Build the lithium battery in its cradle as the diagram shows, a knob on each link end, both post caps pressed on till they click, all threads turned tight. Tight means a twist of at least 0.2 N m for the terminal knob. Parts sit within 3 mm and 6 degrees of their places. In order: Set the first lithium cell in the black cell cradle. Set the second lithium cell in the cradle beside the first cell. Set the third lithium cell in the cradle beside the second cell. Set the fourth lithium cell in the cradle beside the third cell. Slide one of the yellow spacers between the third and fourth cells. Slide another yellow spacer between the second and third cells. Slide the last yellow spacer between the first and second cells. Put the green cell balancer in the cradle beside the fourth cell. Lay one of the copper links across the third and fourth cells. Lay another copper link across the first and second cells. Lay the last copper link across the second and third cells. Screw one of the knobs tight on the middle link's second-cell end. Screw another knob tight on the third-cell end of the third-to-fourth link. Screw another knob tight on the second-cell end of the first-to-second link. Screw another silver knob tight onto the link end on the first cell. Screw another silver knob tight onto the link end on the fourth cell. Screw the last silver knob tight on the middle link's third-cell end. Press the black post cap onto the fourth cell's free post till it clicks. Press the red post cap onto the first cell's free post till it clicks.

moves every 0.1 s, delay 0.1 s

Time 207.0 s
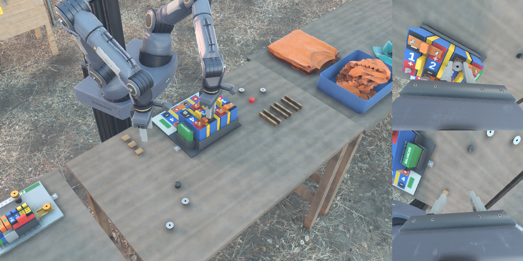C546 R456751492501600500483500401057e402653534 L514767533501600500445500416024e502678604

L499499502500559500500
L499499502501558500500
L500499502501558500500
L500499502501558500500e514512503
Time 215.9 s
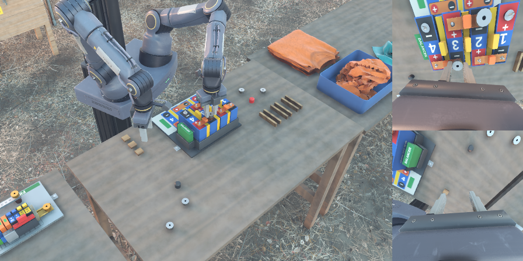C546 R456751492501600500483500401057e402653534 L514767533500600501588500547025e521695610

hold
hold
L500500502
hold
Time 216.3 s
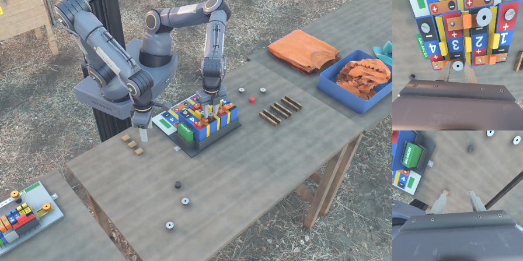C546 R456751492501600500483500401057e402653534 L514767533500600500589500546032e521695610

hold
hold
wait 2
L500487502
L501476504500497499500
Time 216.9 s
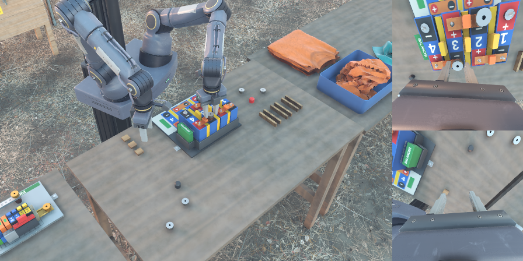C546 R456751492501600500483500401057e402653534 L514767533500600500589500546032e521695610

L506473515500487499500
L513480527500476500500e505485525
L518493535500469501500e509488531
L520504538500466500503e509489532
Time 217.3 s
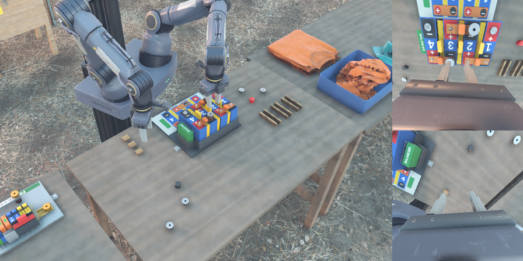C546 R456751492501600500483500401057e402653534 L519758542500600500571500570032e522688620

L520509539500464500500
L520510539500463500500
L520511539500463500500
L519511539500465500500
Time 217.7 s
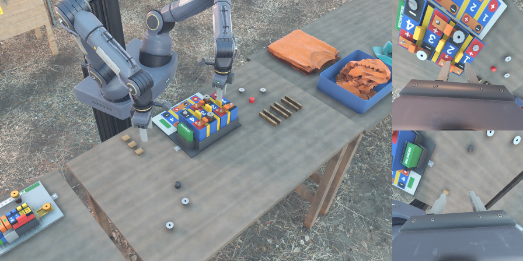C546 R456751492501600500483500401057e402653534 L527762556500600500533500594036e524684630

L520511540500464500500
L520510539500463500503
L519510538500464500500
L520510539500464500500
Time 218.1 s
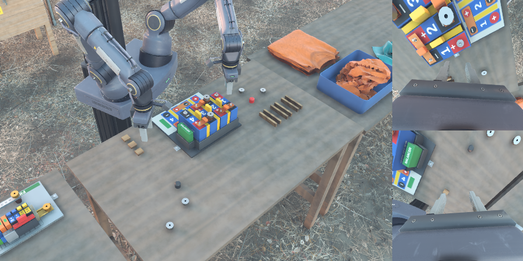C546 R456751492501600500483500401057e402653534 L535766572500600500480500598038e523679642

L519510538500465500500
L520510539500464500500
L519510539500464500500e497496520
L520510539500464500503
